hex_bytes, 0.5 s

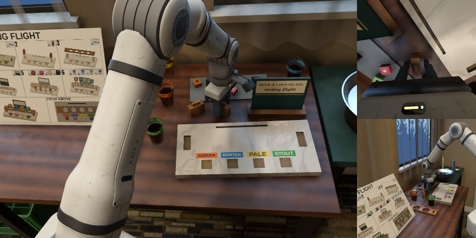R 54 761 657, -1 100 0, -58 0 -82, 40. Base. Camera 789, -8 77 63, 99 10 0

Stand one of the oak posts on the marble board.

7FA7FE805800800800ECD800800800
